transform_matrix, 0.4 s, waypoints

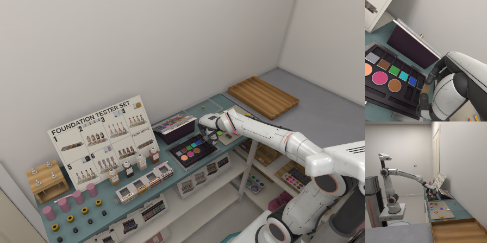R 576 -54 45, 8 -13 -99, 99 -13 10, 14, tips 25 41 155, 25 90 157, 9 64 89, -15 61 79, -31 59 72. Base. Camera -45 585 930, 60 -46 -66, -61 -79 0
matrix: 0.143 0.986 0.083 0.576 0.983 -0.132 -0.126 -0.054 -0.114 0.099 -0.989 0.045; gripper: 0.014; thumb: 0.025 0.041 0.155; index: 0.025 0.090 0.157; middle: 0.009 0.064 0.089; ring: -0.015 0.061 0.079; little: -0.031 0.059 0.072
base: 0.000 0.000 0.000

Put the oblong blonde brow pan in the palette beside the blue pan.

matrix: 0.018 0.995 0.102 0.567 0.994 -0.007 -0.110 -0.024 -0.109 0.103 -0.989 0.027; gripper: 0.000; thumb: 0.025 0.050 0.152; index: 0.026 0.082 0.154; ring: -0.014 0.061 0.079
